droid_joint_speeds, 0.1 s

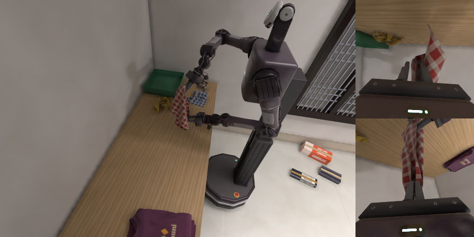R joints 83 44 -86 122 -53 -25 117, 485 3 429, 47 48 -74, -67 74 6, 3. L joints -27 -5 -26 93 14 3 -12, 445 8 175, 92 -20 -34, 21 98 0, 28. Torso joints 940. Base. Camera 339 985 1145, 13 -70 -70, -98 -21 2

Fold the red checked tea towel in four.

[0.00, 0.00, 0.00, 0.00, 0.00, 0.00, 0.00, 1.00, 0.00, 0.00, 0.00, 0.00, 0.00, 0.00, 0.00, 0.75, 0.000, 0.000, 0.000, 0.00]
